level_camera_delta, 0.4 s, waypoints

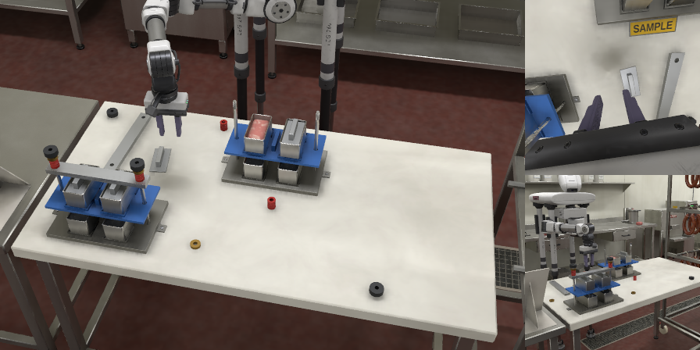R -268 1192 1421, 0 100 0, -100 0 9, 36. Base. Camera 2140, -1 69 72, 100 1 0

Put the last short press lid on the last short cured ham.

R451573540500496500500 B500500500
